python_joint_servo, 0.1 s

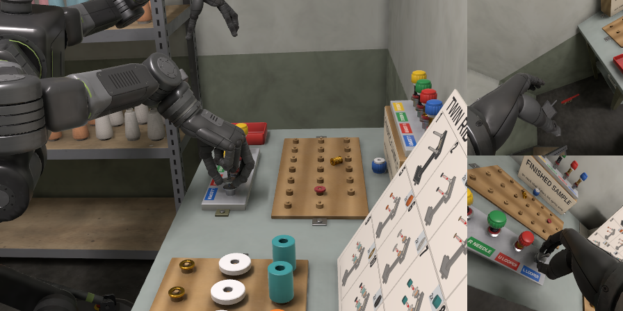R joints 127 78 -121 135 -128 72 -101, 437 -318 47, 3 -1 -100, 97 -26 3, 19, tips 16 29 124, 23 64 125, 6 62 125, -10 43 56, -22 42 51. L joints 96 61 -55 122 73 -98 55, 468 252 196, 0 0 -100, -100 0 0, 96, tips 15 12 123, 21 -106 124, 4 -106 125, -13 -107 122, -28 -104 102. Torso joints 178. Base. Camera 363 -1309 508, 8 92 -39, 99 -12 -7
right.servo_j([2.216, 1.357, -2.120, 2.357, -2.232, 1.261, -1.761])
right.gripper.move(0.019)
right.move_thumb(0.016, 0.029, 0.124)
right.move_index(0.023, 0.064, 0.125)
right.move_middle(0.006, 0.062, 0.125)
right.move_ring(-0.010, 0.043, 0.056)
right.move_little(-0.022, 0.042, 0.051)
left.servo_j([1.670, 1.057, -0.956, 2.136, 1.275, -1.718, 0.953])
left.gripper.move(0.096)
left.move_thumb(0.015, 0.012, 0.123)
left.move_index(0.021, -0.106, 0.124)
left.move_middle(0.004, -0.106, 0.125)
left.move_ring(-0.013, -0.107, 0.122)
left.move_little(-0.028, -0.104, 0.102)
torso.move(0.178)
base.move(0.000, 0.000, 0.000)

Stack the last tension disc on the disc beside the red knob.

right.servo_j([2.191, 1.355, -2.129, 2.356, -2.264, 1.246, -1.743])
right.gripper.move(0.004)
right.move_thumb(0.017, 0.038, 0.122)
right.move_index(0.022, 0.058, 0.124)
right.move_middle(0.006, 0.060, 0.124)
right.move_ring(-0.011, 0.043, 0.056)
